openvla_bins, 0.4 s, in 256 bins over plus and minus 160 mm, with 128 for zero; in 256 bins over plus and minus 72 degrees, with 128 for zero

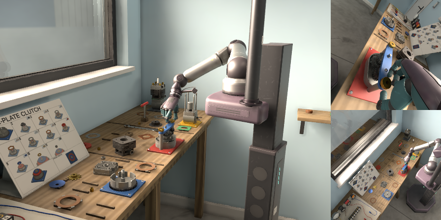R 32 68 1742, -1 97 26, -52 22 -83, 21, tips 17 22 106, 17 72 107, 6 43 72, -10 41 61, -21 39 56. Base. Camera 618, 1 -97 -26

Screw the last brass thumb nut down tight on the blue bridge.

128 119 124 128 92 118 55 128 128 128 128 128 128 128 128 128 128 127 129 128 128 130 128 128 128
